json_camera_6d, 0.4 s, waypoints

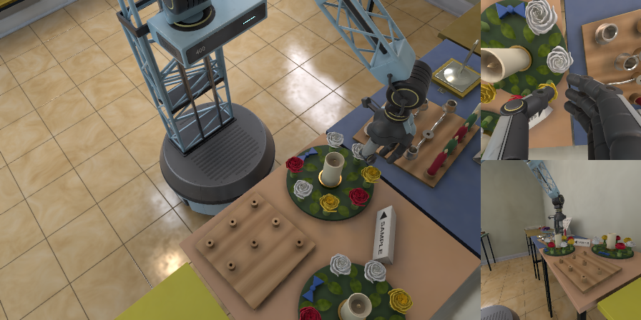R 390 -17 1038, 8 53 84, 87 -46 21, 19, tips 0 -24 178, 30 18 178, 0 18 178, -30 18 178. Camera 1825, -9 -53 -84
{"arm": {"position": [0.390, -0.017, 1.038], "rotation": [-0.495, -0.714, 0.495, 0.865, -0.457, 0.207], "gripper": 0.019, "thumb": [0.000, -0.024, 0.178], "index": [0.030, 0.018, 0.178], "middle": [0.000, 0.018, 0.178], "ring": [-0.030, 0.018, 0.178]}}

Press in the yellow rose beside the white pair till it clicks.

{"arm": {"position": [0.389, 0.012, 1.034], "rotation": [-0.495, -0.711, 0.499, 0.865, -0.459, 0.204], "gripper": 0.016, "thumb": [0.000, -0.021, 0.176], "index": [0.030, 0.019, 0.178], "middle": [0.000, 0.018, 0.179], "ring": [-0.030, 0.018, 0.178]}}
